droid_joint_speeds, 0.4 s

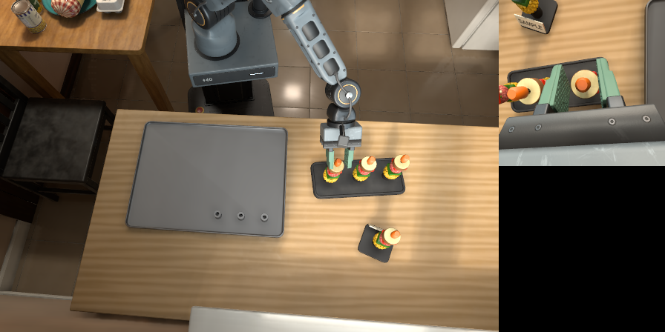R joints -38 34 95 -66 32 -85, 579 294 1007, 71 -5 -70, -7 -100 0, 36. Torso joints 522. Camera 882 50 1865, -35 1 -94, 12 99 -4

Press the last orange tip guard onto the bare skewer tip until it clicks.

[-0.05, -0.20, 0.02, 0.26, 0.14, -0.26, 0.19, 0.000]
